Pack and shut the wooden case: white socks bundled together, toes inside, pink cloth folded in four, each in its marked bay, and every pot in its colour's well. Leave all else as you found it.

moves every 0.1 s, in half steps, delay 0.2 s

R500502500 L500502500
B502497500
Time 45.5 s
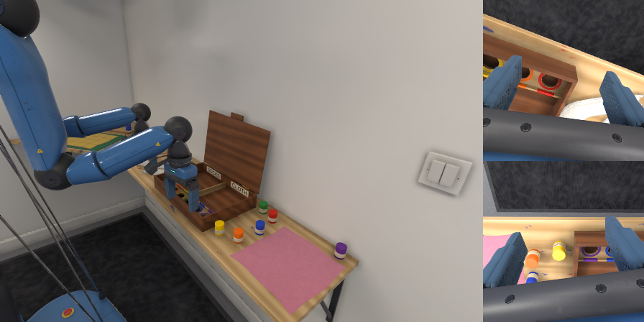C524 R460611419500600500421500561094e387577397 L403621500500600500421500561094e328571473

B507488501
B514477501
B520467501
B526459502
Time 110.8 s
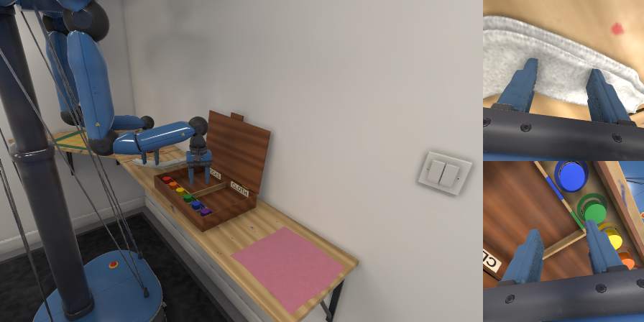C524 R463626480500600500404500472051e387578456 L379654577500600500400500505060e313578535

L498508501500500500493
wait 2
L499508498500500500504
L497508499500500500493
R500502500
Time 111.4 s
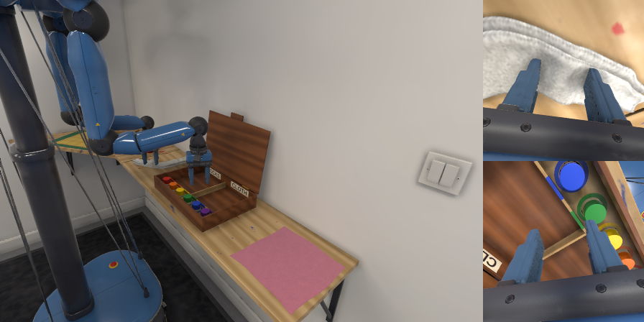C524 R463626480500600500404500472051e387578456 L379654577500600501400500504053e313578535

hold
L497508499498502501504
L497508499498502501504
L498508501500500500504
hold
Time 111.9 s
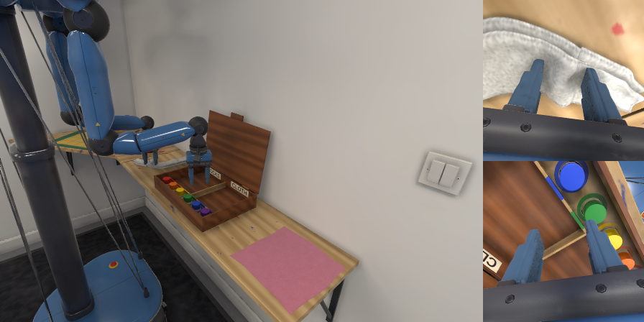C524 R463626480500600500404500472051e387578456 L379654577500600500400500505046e313578535

L497508499500500500504
L497508499500500500493
hold
hold
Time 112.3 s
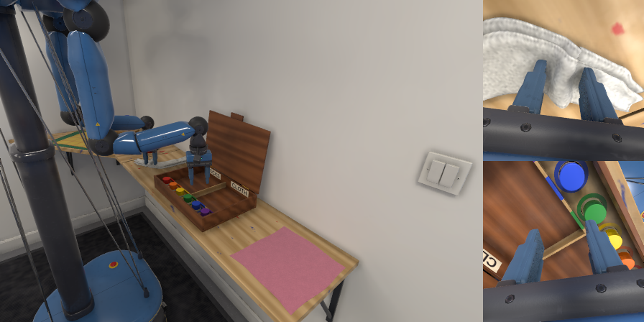C524 R463626480500600500404500472051e387578456 L379654577500600501400500504041e313578535

L497508499498502501504
hold
L498508501500500500493
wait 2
L497508499500500500504
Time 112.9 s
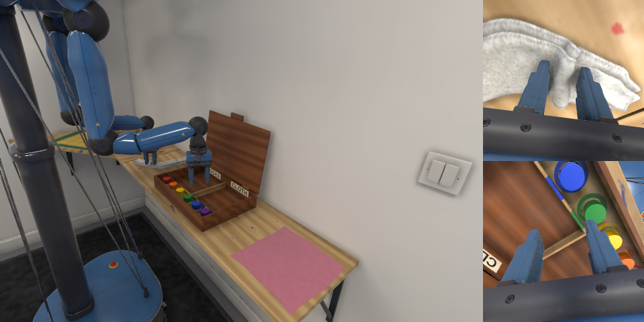C524 R463626480500600500404500472051e387578456 L379654577500600500400500504035e313578535

L499508498500500500493
hold
hold
hold
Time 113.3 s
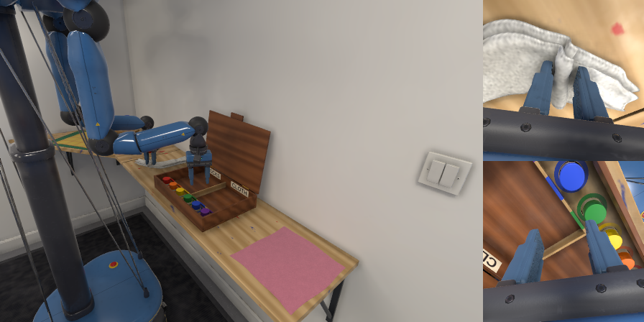C524 R463626480500600500404500472051e387578456 L379654577501600501400501504028e313578535

L498508501498502501493
hold
L497508499500500500494
hold
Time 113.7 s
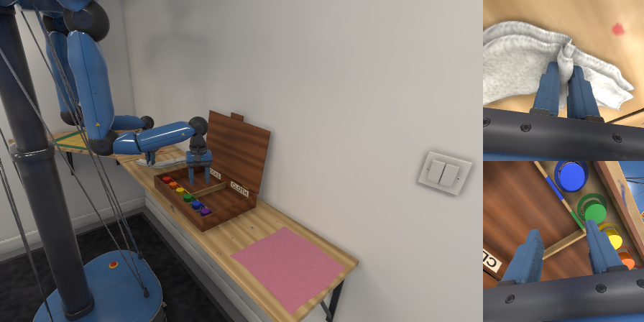C524 R463626480500600500404500472051e387578456 L379653577500600500400500505015e313578535

L497508499500500500497
hold
hold
hold
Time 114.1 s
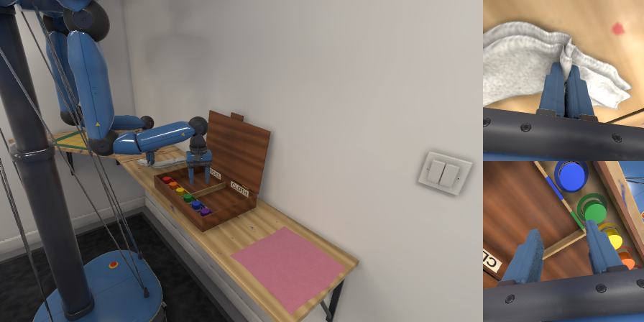C524 R463626480500600500404500472051e387578456 L379653577501600501400501504008e313578535

L497508499499502503497
L497508499499502503504
L497508499500500500500
hold
hold
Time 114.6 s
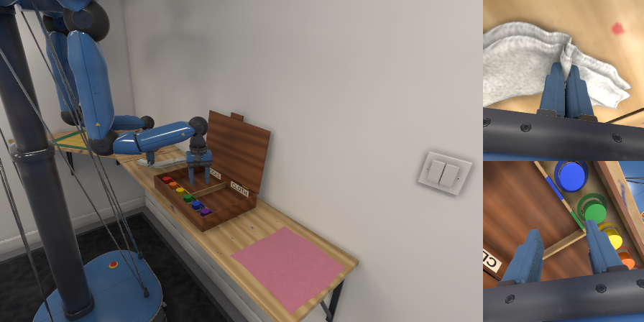C524 R463626480500600500404500472051e387578456 L379653577500600501400500505007e313578535

hold
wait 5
L503484503
L511458509
L522428514500502500500
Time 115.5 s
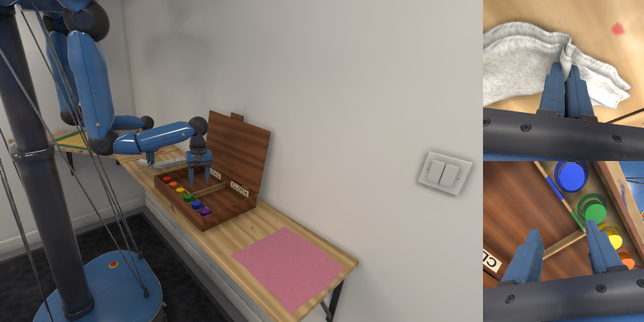C524 R463626480500600500404500472051e387578456 L380652577500600501400500505007e313578535

L526404514500504500500
L533396510498506501500
L543394502499510503500
L552396491501516502500
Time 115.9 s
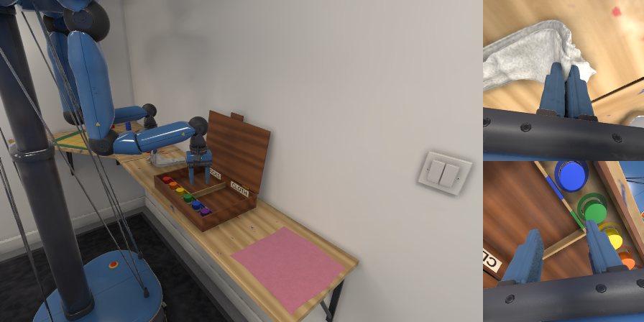C524 R463626480500600500404500472051e387578456 L385632580501600500400501507007e317578537

L561402480499522498500
L573406467504528488500
L581410460511532477500
L584414455512534473500
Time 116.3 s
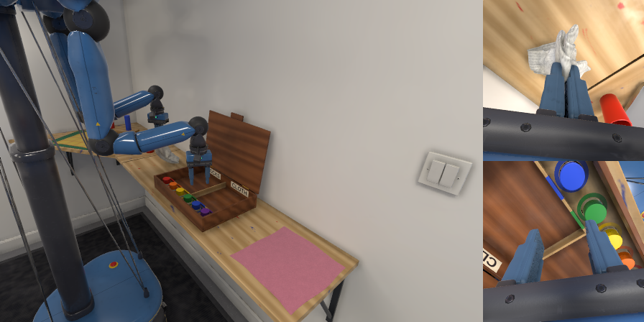C524 R463626480500600500404500472051e387578456 L399609576505600502403504523007e328577542

L585416452510534473500
L587428444508534480500
L588446430506536485500
L589468419503536495500
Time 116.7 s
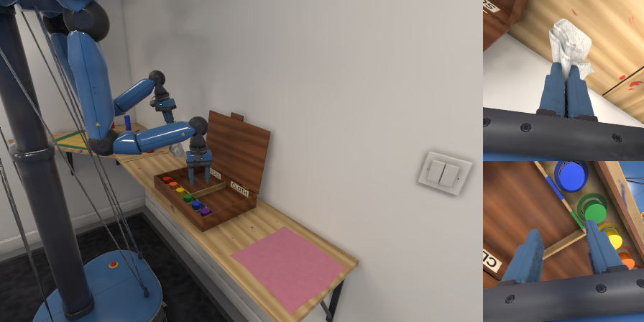C524 R463626480500600500404500472051e387578456 L418591564524597507414518548007e338576543

L586488412501534504500
L579510410500532513500
L567530416499528522500
L545556439498518530500
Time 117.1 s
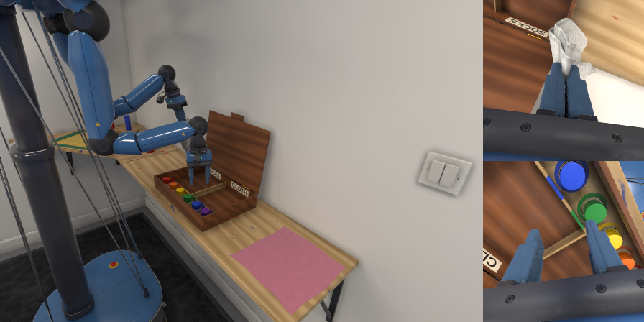C524 R463626480500600500404500472051e387578456 L437587545523597502429515569007e355570540

L525578460497508535500
L521582468497502522500
L527576468497500505500
L533570461494500496500
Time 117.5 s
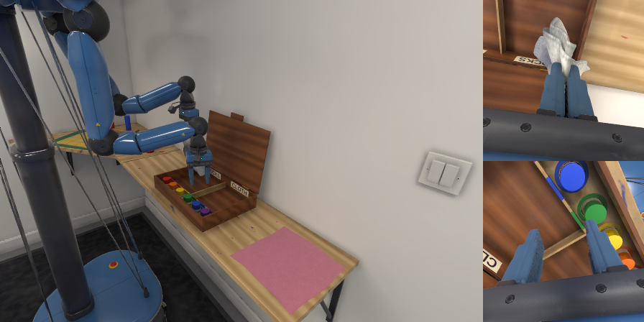C524 R463626480500600500404500472051e387578456 L445601534501600499434501575007e367564537

L538566456493500492500
L542562454491500492500
L543560452490500491500
L545558451490498489500
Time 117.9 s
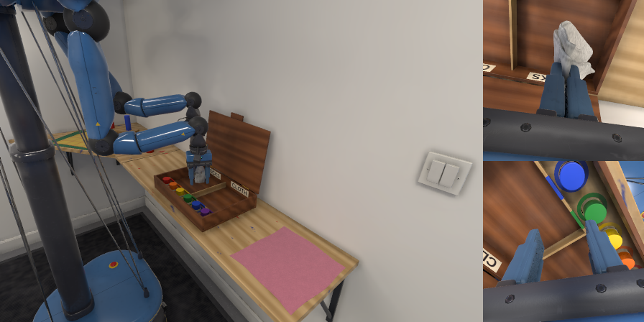C524 R463626480500600500404500472051e387578456 L453615524504600495434507575007e371561534

L544556454488498489500
L536546463489500491500
L525538473491500492500
L503532497492500490500
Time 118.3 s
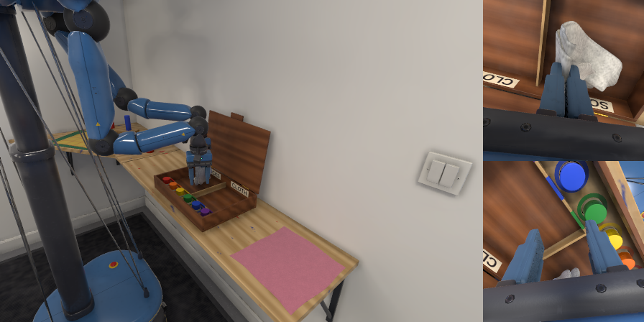C524 R463626480500600500404500472051e387578456 L463626514511599487435517574007e378555531

L482530521490500489500
L468534536488500489500
L465536539488500489500
L465536539488500489500
